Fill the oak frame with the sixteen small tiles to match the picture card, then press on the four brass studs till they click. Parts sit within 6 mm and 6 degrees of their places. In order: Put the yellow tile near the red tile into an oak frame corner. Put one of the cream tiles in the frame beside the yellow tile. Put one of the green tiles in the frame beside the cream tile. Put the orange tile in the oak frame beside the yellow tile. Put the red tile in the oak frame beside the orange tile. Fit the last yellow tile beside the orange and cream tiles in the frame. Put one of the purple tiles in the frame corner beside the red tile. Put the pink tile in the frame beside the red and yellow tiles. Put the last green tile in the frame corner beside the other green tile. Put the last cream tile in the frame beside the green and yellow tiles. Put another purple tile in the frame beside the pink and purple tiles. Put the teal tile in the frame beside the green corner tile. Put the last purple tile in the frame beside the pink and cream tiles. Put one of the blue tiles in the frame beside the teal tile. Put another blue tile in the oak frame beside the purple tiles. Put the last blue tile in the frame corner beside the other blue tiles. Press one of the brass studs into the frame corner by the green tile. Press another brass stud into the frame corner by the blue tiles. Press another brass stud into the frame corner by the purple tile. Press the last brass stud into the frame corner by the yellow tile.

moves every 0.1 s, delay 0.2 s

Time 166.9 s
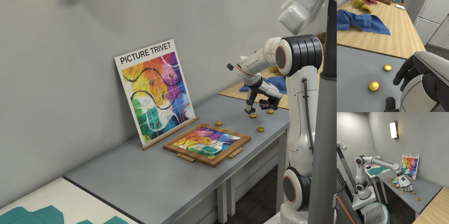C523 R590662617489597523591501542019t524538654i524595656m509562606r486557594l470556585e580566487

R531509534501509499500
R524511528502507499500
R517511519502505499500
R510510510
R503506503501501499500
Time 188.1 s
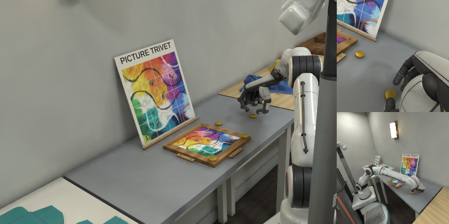C523 R583670627482597482427499569020t524537655i524596657m509562605r486557594l470556584e598590521

hold
hold
R500498498
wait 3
R500502499
R500506499
R500509499
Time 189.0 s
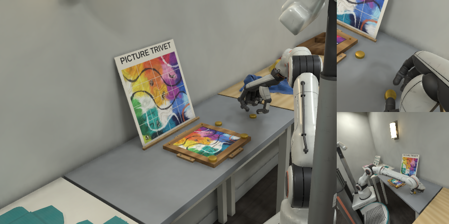C523 R583670626482597482427499569020t524537655i524596657m509562605r486557594l470556584e598589521

R500509499t500503500i500497500
R500506499t500509500i501491500
Rt500501499i500498499
Rt501505498i501495497m500500497r500500497l501500498
Rt500496500i500496500m499500500r499500500l501500500
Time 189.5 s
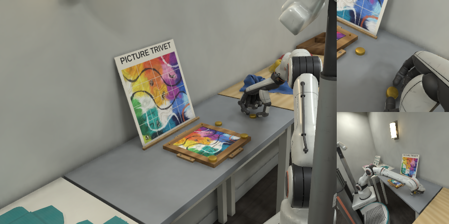C523 R583674627482597482427499569012t524542655i524590657m509562605r486557594l470556584e599590522

Rt500501499i500495499m499500500r500500499
Rt500505499i501493498m500500497r500501497l500501498
Rt501504499i501496498m501500495r500500496l500500496
Rt501506499i501494499r500500496l500500496
Rt501507498i501493498m500500496r500501496l500501497
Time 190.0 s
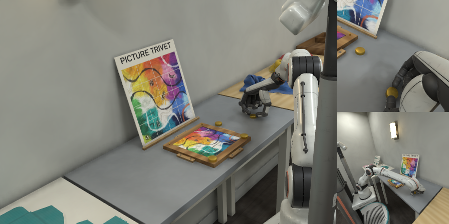C523 R584674627482597482427499569011t524542654i525587656m509562601r486558590l470556582e599590521

R499499498m500501497r500501497l501501497
R498495498t501509497i501491497m500501497r500501497
R495490497t501510497m500501498r500501498l501500498
R486482495t501511496i502490496m500500498r499501498
R475479491
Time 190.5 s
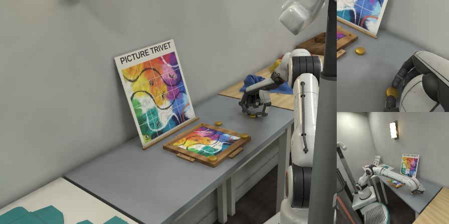C523 R583673626482597482427499569011t524542655i525586657m509562596r486558586l470557578e598589521

R463479487t501512496i502489495m500500498r499501498l500501499
R455482484
R449485483t501513495i502488494m500501498r500501498l500501498
R448489483
R449493483t501514494i502487494m500501498r500501498
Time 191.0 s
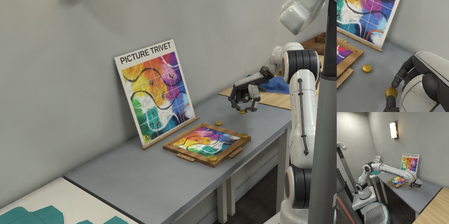C523 R565663621482597482427499569011t524542655i525586657m509563594r485559584l469558576e589580512

R449496482t502515493i503486493r500501498l501500499
R449499482
R451501483t502516493i503485493m500500498r500501498l500501498
R456506485
R467509488
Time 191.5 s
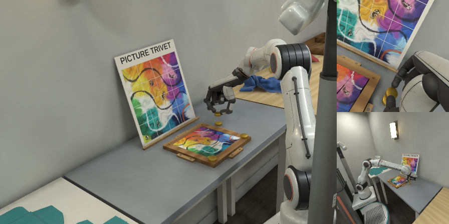C523 R537662612483597481427500569012t524542655i526586657m509564591r486560581l469559574e580575505

R480510492
R490508496
R498505498
hold
Rt501515494i502486493m500500499r500501499
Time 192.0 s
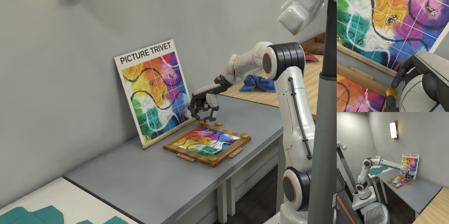C523 R523667608482597481427500569012t524542655i526586657m509564590r486561580l469559572e576574504

hold
Ri502487493
hold
R501499500
hold
R501499500
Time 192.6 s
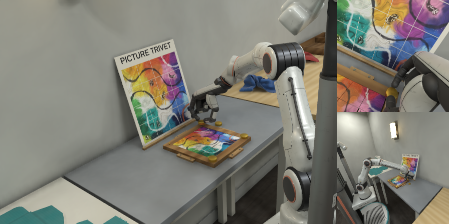C523 R523667608482597482427499569012t524542655i525586657m509564589r486561579l469559572e576574504

hold
hold
hold
R500500501
R499500502
R500500502
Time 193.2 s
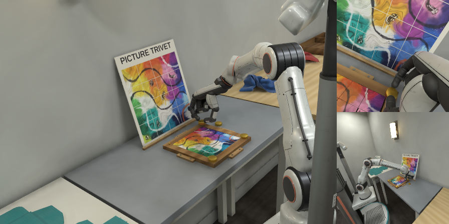C523 R524667609482597482427499569012t524542655i525586657m509564589r486561579l469559572e576575504

R500500500
R501502499
R500503499
R500505499
R500506498
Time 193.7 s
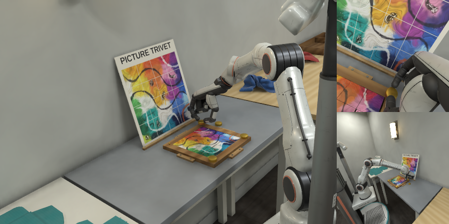C523 R523667610482597482427499569012t524542655i526586657m509564589r486561579l469559572e576575505

Rt502516493i502486493
Rt502517493
hold
Ri503485493
hold
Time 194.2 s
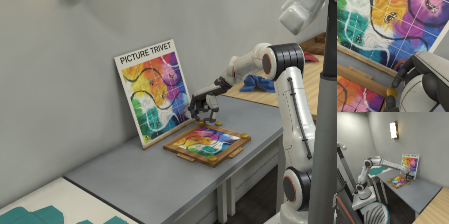C523 R523668610482597482427499569012t525542655i525586657m509564589r486561579l469559572e576575505

hold
hold
R501504498
R500503498
R500502497
R500501497
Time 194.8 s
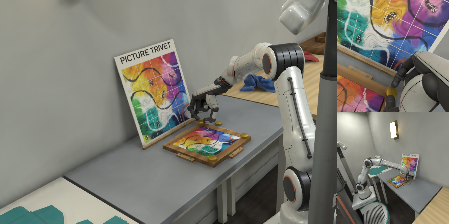C523 R524668610482597482427499569012t525542655i526586657m509564589r486561579l469559572e576575505

R499501498
R499498500
R499497500
R499499500500500501500
R500501500501500501500
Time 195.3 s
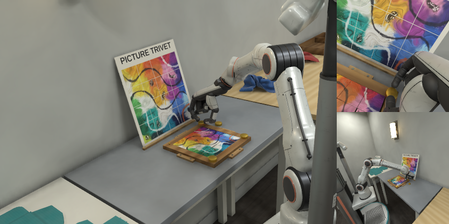C523 R523668609482597482427500569012t525542655i526586657m509564589r486561579l469559572e576575505

R501502499501500501500t502517493i502487494
R500502499
R500501499
R500502499501500501500t501515493i502488494
R501503499
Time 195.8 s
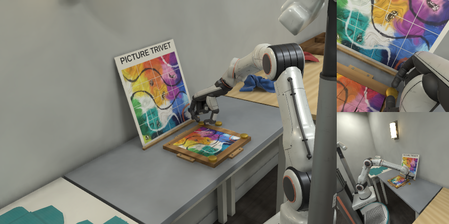C523 R523669609481597482427498569012t525542656i526586657m509564589r486561579l469559572e576575505

hold
R500503500t501516493i502487493
R500504499
R501503499t501517493i502486493
R501503499
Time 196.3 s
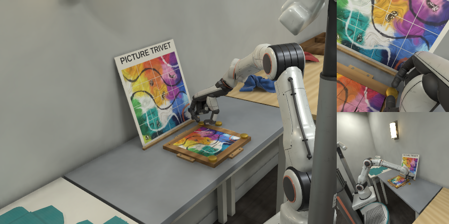C523 R523669609480597483427497569012t525542655i525586657m509564589r486561579l469559572e577575505

hold
R500499499
hold
hold
hold
hold
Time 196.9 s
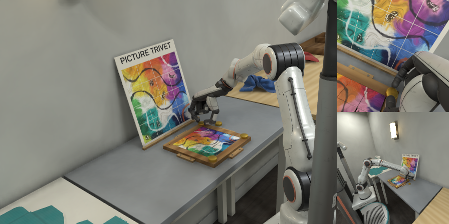C523 R523669609480597483427497569012t524542655i525586657m509564589r486561579l469559572e577575505

R501503500
R501507500
R500510499
R500513499
R500513499
R501511499
R501505499
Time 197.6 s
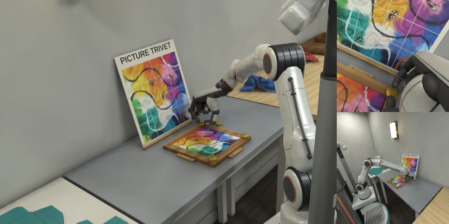C523 R523670609480597484427496569013t525541654i525586656m509564589r486561579l469559572e577575505

R501498499
R501497499
Ri503485493
hold
hold
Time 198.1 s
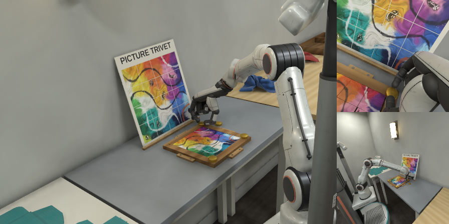C523 R523670609480597483427497569012t525542655i525586657m509564589r486561579l469559572e577575505

hold
R500498499
R500497499
hold
Rt501516493i502486493
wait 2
R500498499t501511495i502490495
R500499499t500504499i500496499
Rt500499500i500501500
R500497499t500498500i500502500
R501494499t500498500i500503500
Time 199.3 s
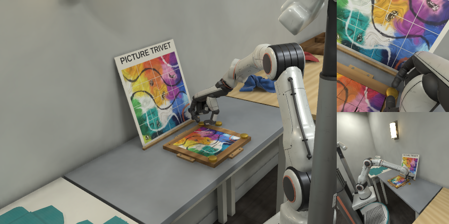C523 R523669609480597483427497569012t524541656i525586657m509564589r486561579l469559572e577575505

R503489500t500497500i500503500m500500501r500500501l500500501
R510484502t500495499i499508499m500499507r500500504l500500504
R518480504t500497499i499507499m500497510r500496508l501497507
R530486508499500499500t499499499m500498511r500498505l501497508
R538497510m499500509r500497508l501498506
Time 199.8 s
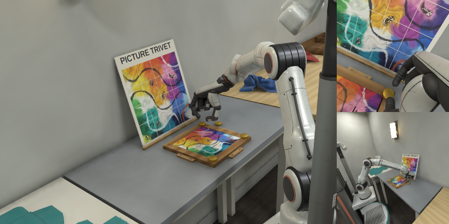C523 R527663610480597483427497569020t524537655i524594656m509562595r486560584l469559576e578574503

R535511510t500501500r500499507l500500502
R523519506m500501504l501500502
R512517503m500500502l501500502
R505512500500500499500
R501505499l500499502
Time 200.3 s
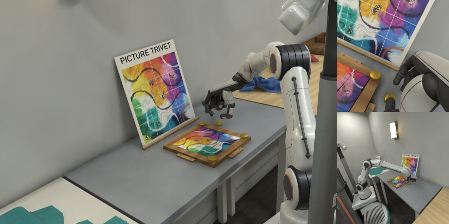C523 R542668614481596482427498569020t524537655i524596656m509562605r486557593l470556583e583577508

hold
hold
R500502499
R500506499l501500500
R500509499
R500509499t500503500i500497500
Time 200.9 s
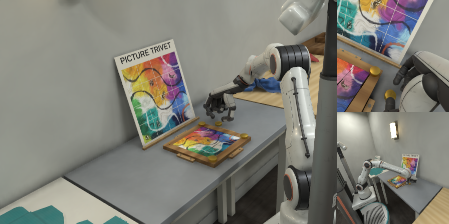C523 R542670614481597482427499569020t524538655i524596656m509562605r486557593l469555585e583577509

R501507499t500508500i501492500
R501503499t500501500i500499500
Rt501505498i501495498m500500498r500500498l500500498
Rt500501500i500496500m500500501r500500501l500500501
Rm500500501r500500501l500500501
